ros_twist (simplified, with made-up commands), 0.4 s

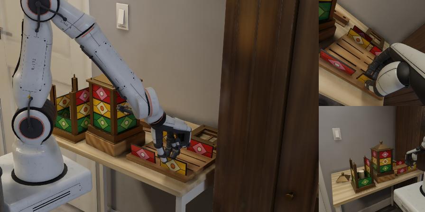R 447 -186 65, 7 1 -100, 99 9 7, 10, tips 21 51 176, 33 82 178, 9 81 178, -14 57 94, -30 56 84. Base. Camera -649 -1172 850, 68 63 -38, 69 -73 1

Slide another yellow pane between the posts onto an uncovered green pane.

twist: {linear: {x: 0.000, y: 0.000, z: 0.000}, angular: {x: 0.00, y: 0.00, z: 0.00}}
gripper: {position: 0.000}
thumb: {thumb_x: -0.001, thumb_y: 0.011, thumb_z: 0.000}
index: {index_x: 0.000, index_y: -0.010, index_z: 0.000}
middle: {middle_x: 0.000, middle_y: -0.016, middle_z: 0.000}
ring: {ring_x: 0.000, ring_y: 0.000, ring_z: 0.000}
little: {little_x: 0.000, little_y: 0.000, little_z: 0.000}
cmd_vel: {linear: {x: 0.000, y: 0.000}, angular: {z: 0.000}}
